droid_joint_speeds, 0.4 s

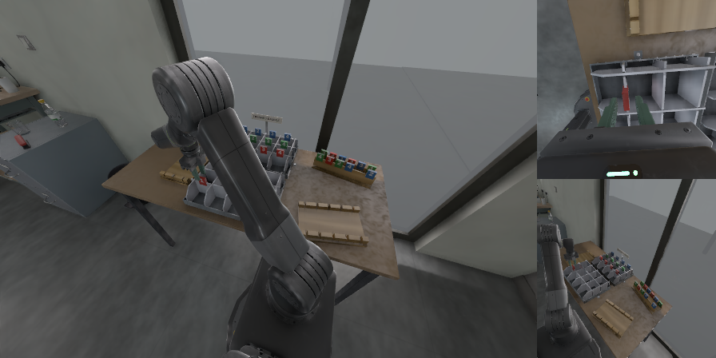R joints -67 45 73 0 62 -24, 340 498 133, 0 0 -100, 100 1 0, 32. Torso joints 448. Base. Head 19 46. Camera -93 30 690, 66 22 -72, 33 -95 0

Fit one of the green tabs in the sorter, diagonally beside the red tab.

[0.28, -0.24, 0.21, 0.00, 0.02, -0.22, 0.71, 0.000, 0.000, 0.000, 0.000, 0.00, 0.00]
